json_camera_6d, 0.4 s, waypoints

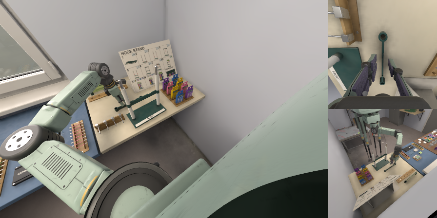R -276 -53 728, 14 54 83, -59 -63 51, 30. Base. Camera 591, 0 -63 -77
{"arm": {"position": [-0.276, -0.053, 0.728], "rotation": [-0.796, 0.559, -0.231, -0.588, -0.627, 0.511], "gripper": 0.030}, "base": [0.000, 0.000, 0.000]}

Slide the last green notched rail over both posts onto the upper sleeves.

{"arm": {"position": [-0.276, -0.044, 0.743], "rotation": [-0.802, 0.553, -0.226, -0.580, -0.632, 0.514], "gripper": 0.020}, "base": [0.000, 0.000, 0.000]}
